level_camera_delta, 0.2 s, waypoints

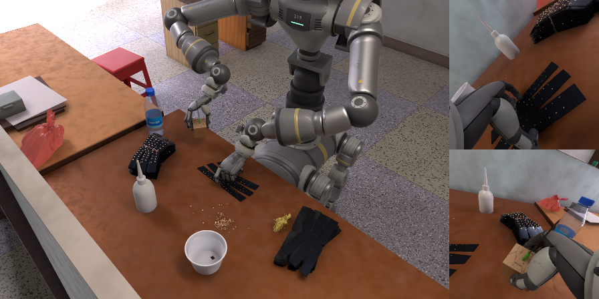R -95 832 1089, 9 91 -42, -98 0 -22, 42, tips 13 11 104, 17 66 105, 3 65 106, -10 65 102, -24 61 92. L 11 902 890, 1 100 1, 83 -1 56, 39, tips 13 -4 96, 13 -75 97, 5 -37 54, -8 -35 48, -18 -34 44. Camera 1687, 0 65 76, 100 0 0

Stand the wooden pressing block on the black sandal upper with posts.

R500500500500500500485t500522495i500488498m500493499r500497500l500500500 L500500500500500500502t500502502i500498502m500500501r500500500l501501501
